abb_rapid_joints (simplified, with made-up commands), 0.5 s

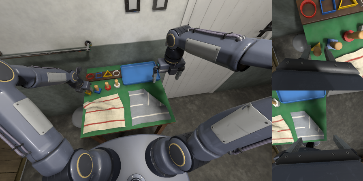R joints -8 8 3 105 -21 72 18, 389 -217 247, 0 0 -100, 0 -100 0, 110. L joints 8 38 -1 101 -26 24 -7, 534 254 42, 28 -9 -95, -29 -96 1, 47. Torso joints 498. Base. Camera 43 -11 699, 55 -8 -83, -15 -99 0
T_ROB_R: MoveAbsJ [-7.6,7.7,3.4,105.0,-21.1,72.4,18.4], v10, fine, tool0;
T_ROB_R: g_MoveTo 110.0;
T_ROB_L: MoveAbsJ [8.4,38.1,-1.1,100.7,-25.8,24.5,-6.9], v10, fine, tool0;
T_ROB_L: g_MoveTo 47.2;
Set_torso [497.9];
Set_base [0.0,0.0,0.0];

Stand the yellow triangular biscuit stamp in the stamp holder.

T_ROB_L: MoveAbsJ [8.5,38.0,-1.0,100.6,-25.8,24.7,-7.0], v10, fine, tool0;
T_ROB_L: g_MoveTo 0.5;
Set_base [-0.1,0.0,0.0];
